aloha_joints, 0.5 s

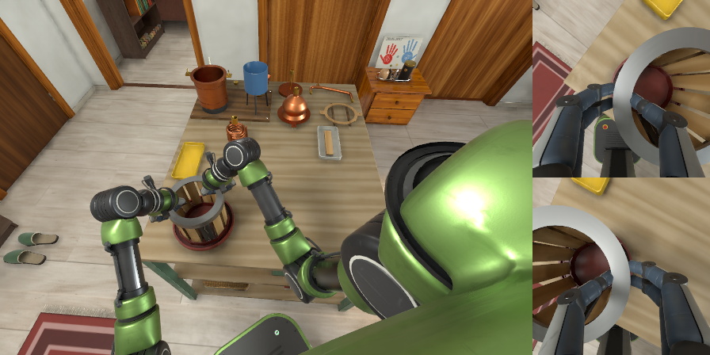R joints -2 10 116 39 -100 103, 561 -142 932, 34 -2 -94, -4 -100 1, 13, tips 0 -14 144, 12 16 145, -12 17 145. L joints -17 14 111 33 -94 109, 566 22 931, 34 0 -94, -3 -100 -1, 13, tips 0 15 144, 12 -15 146, -12 -15 146. Torso joints 595. Base. Head -32 53. Camera 98 -40 1593, 51 -32 -80, -53 -85 0
[-0.301, 0.239, 1.931, 0.577, -1.634, 1.909, 0.11, 0.000, 0.015, 0.144, 0.012, -0.015, 0.146, -0.012, -0.015, 0.146, -0.031, 0.167, 2.029, 0.681, -1.748, 1.790, 0.11, 0.000, -0.014, 0.144, 0.012, 0.016, 0.145, -0.012, 0.017, 0.145, 0.595, 0.000, 0.000, 0.000, -0.557, 0.924]

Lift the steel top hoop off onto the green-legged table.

[-0.300, 0.261, 1.961, 0.586, -1.673, 1.937, 0.00, 0.000, -0.002, 0.137, 0.012, 0.000, 0.140, -0.012, -0.001, 0.141, -0.030, 0.191, 2.058, 0.690, -1.787, 1.823, 0.00, 0.000, 0.001, 0.137, 0.012, 0.004, 0.141, -0.012, 0.003, 0.141, 0.595, 0.000, 0.000, 0.000, -0.557, 0.924]
